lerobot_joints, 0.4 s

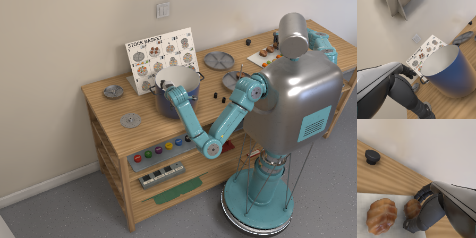R joints 79 47 -80 43 62 -46 36, 649 -534 872, 0 -1 -100, 87 -50 0, 61, tips 15 9 124, 21 86 126, 4 84 125. L joints -13 44 81 122 90 -97 -18, 292 520 1092, 34 -6 -94, -92 16 -34, 96, tips 15 12 123, 21 -106 124, 4 -106 125. Torso joints 296. Base. Camera -748 1096 2128, 61 -37 -70, -50 -87 3
{"right_j1.pos": 78.8, "right_j2.pos": 47.5, "right_j3.pos": -79.6, "right_j4.pos": 43.4, "right_j5.pos": 62.5, "right_j6.pos": -46.0, "right_j7.pos": 35.9, "right_grip.pos": 63, "right_thumb_x.pos": 15.0, "right_thumb_y.pos": 9.1, "right_thumb_z.pos": 124.5, "right_index_x.pos": 21.5, "right_index_y.pos": 85.9, "right_index_z.pos": 125.5, "right_middle_x.pos": 4.1, "right_middle_y.pos": 84.0, "right_middle_z.pos": 125.3, "left_j1.pos": -12.5, "left_j2.pos": 44.1, "left_j3.pos": 80.7, "left_j4.pos": 121.8, "left_j5.pos": 90.3, "left_j6.pos": -96.8, "left_j7.pos": -18.3, "left_grip.pos": 100, "left_thumb_x.pos": 15.2, "left_thumb_y.pos": 12.0, "left_thumb_z.pos": 123.1, "left_index_x.pos": 21.2, "left_index_y.pos": -105.6, "left_index_z.pos": 124.2, "left_middle_x.pos": 4.1, "left_middle_y.pos": -106.2, "left_middle_z.pos": 125.3, "t1.pos": 296.3, "forward.pos": 0.0, "left.pos": 0.0, "turn_left.pos": 0.0}

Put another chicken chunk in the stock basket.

{"right_j1.pos": 78.6, "right_j2.pos": 47.3, "right_j3.pos": -79.6, "right_j4.pos": 43.2, "right_j5.pos": 62.3, "right_j6.pos": -45.8, "right_j7.pos": 36.0, "right_grip.pos": 50, "right_thumb_x.pos": 15.1, "right_thumb_y.pos": 15.3, "right_thumb_z.pos": 124.4, "right_index_x.pos": 21.4, "right_index_y.pos": 78.3, "right_index_z.pos": 125.5, "right_middle_x.pos": 4.1, "right_middle_y.pos": 75.9, "right_middle_z.pos": 125.3, "left_j1.pos": -12.5, "left_j2.pos": 44.1, "left_j3.pos": 80.7, "left_j4.pos": 121.8, "left_j5.pos": 90.3, "left_j6.pos": -96.8, "left_j7.pos": -18.2, "left_grip.pos": 100, "left_thumb_x.pos": 15.1, "left_thumb_y.pos": 12.0, "left_thumb_z.pos": 123.1, "left_index_x.pos": 21.2, "left_index_y.pos": -105.6, "left_index_z.pos": 124.2, "left_middle_x.pos": 4.1, "left_middle_y.pos": -106.2, "left_middle_z.pos": 125.3, "t1.pos": 296.3, "forward.pos": -0.2, "left.pos": -0.2, "turn_left.pos": 0.0}
